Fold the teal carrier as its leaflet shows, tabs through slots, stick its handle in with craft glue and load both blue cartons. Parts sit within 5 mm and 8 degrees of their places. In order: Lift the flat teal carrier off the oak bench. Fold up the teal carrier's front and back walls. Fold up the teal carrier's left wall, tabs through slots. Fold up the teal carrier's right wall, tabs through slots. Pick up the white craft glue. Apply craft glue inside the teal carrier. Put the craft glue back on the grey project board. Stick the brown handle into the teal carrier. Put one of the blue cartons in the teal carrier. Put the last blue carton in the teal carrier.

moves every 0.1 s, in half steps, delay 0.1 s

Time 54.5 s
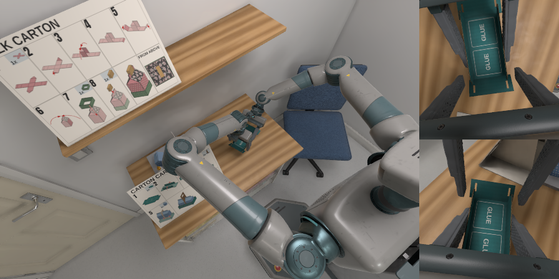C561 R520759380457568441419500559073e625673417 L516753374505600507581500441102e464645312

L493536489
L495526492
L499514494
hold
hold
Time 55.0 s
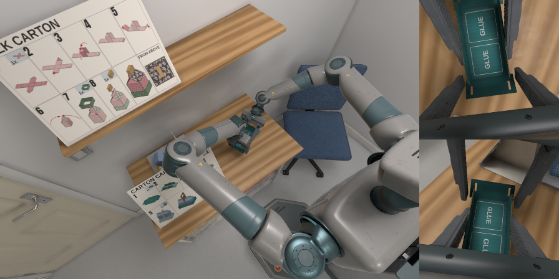C561 R520759380457568441419500559073e625673417 L514759372505600507581500441102e463649311

L501498498501500498481
hold
hold
hold
hold
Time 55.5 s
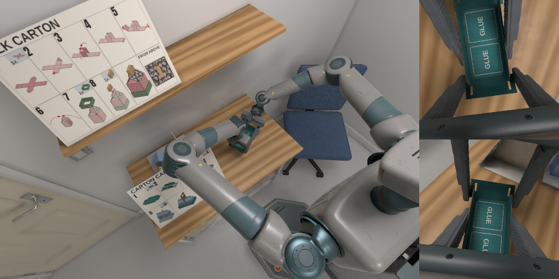C561 R520759380457568441419500559073e625673417 L514759372506600507581500441093e463650311

hold
hold
L501498498500500500510
L501498498500500500509
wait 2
L499496494
L488480478
L474466462
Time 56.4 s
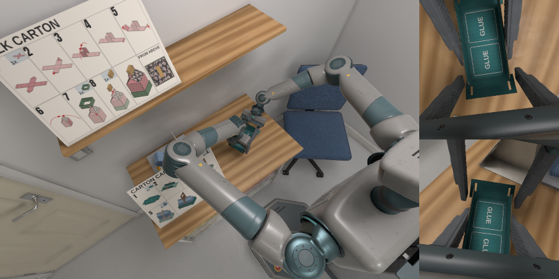C561 R520759380457568441419500559073e625673417 L514759372506600507581499441103e463650311

L476468463
hold
L496494491
hold
hold
